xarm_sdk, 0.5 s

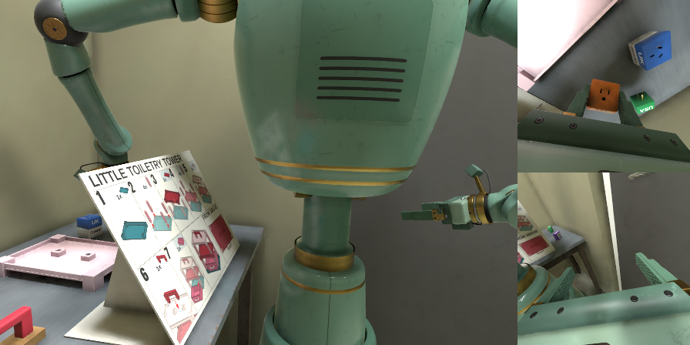R 146 -257 141, 71 65 -28, 68 -73 3, 110. L 198 535 79, 18 3 -98, 86 48 17, 48. Base. Camera -631 124 346, 99 3 -16, 4 -100 4
right.set_servo_cartesian([145.8, -256.9, 140.6, 174.2, -73.7, 48.7])
right.set_gripper_position(850)
left.set_servo_cartesian([197.8, 535.4, 79.1, 170.1, 3.8, 118.8])
left.set_gripper_position(368)
base.move(0.0, 0.0, 0.0)

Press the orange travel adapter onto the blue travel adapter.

right.set_servo_cartesian([145.9, -257.2, 140.7, 174.3, -73.7, 48.6])
left.set_servo_cartesian([200.4, 547.8, 88.8, 169.7, -13.9, 106.5])
left.set_gripper_position(290)
base.move(0.1, 0.0, 0.0)
